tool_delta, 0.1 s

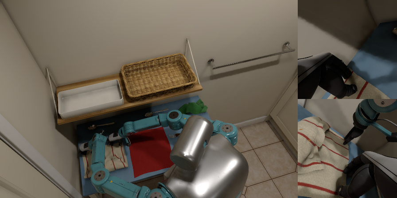R -269 1366 683, -4 100 0, -100 -4 8, 35, tips 15 20 124, 21 71 125, 4 71 125. L -442 1365 627, -3 100 0, 100 3 3, 27, tips 15 -26 124, 21 -68 126, 4 -68 126. Base. Camera 1386, -3 79 61, 100 3 0

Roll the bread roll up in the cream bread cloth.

R500499500500500500501t500500500i500501500m500502500 L500501500500500500505t500503500i500497500m500497500
